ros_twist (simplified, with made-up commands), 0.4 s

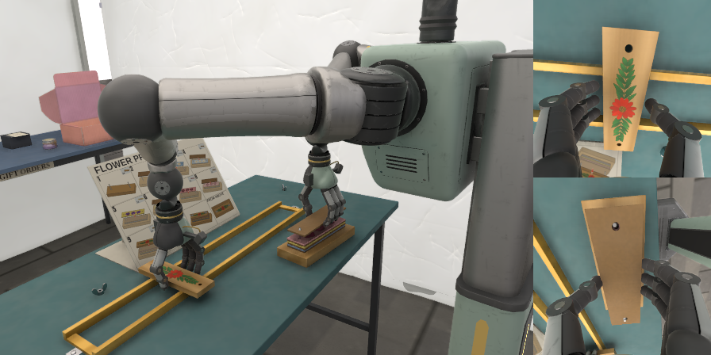R 341 -46 93, -3 1 -100, -100 2 3, 53, tips 0 -37 145, 23 34 146, 0 34 146, -23 34 146. L 491 335 37, 1 -2 -100, -11 99 -2, 67, tips 0 43 145, 23 -41 147, 0 -41 146, -23 -41 146. Base. Camera -225 821 554, 62 -71 -32, -76 -65 -3

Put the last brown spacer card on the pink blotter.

right_twist: {linear: {x: 0.001, y: -0.001, z: -0.002}, angular: {x: 0.00, y: 0.00, z: 0.00}}
right_gripper: {position: 0.039}
right_thumb: {thumb_x: 0.000, thumb_y: 0.000, thumb_z: 0.000}
right_index: {index_x: 0.000, index_y: 0.000, index_z: 0.000}
right_middle: {middle_x: 0.000, middle_y: 0.000, middle_z: 0.000}
right_ring: {ring_x: 0.000, ring_y: 0.000, ring_z: 0.000}
left_twist: {linear: {x: 0.000, y: 0.000, z: 0.000}, angular: {x: 0.00, y: 0.00, z: 0.00}}
left_gripper: {position: 0.067}
left_thumb: {thumb_x: 0.000, thumb_y: 0.000, thumb_z: 0.000}
left_index: {index_x: 0.000, index_y: 0.000, index_z: 0.000}
left_middle: {middle_x: 0.000, middle_y: 0.000, middle_z: 0.000}
left_ring: {ring_x: 0.000, ring_y: 0.000, ring_z: 0.000}
cmd_vel: {linear: {x: 0.000, y: 0.000}, angular: {z: 0.000}}
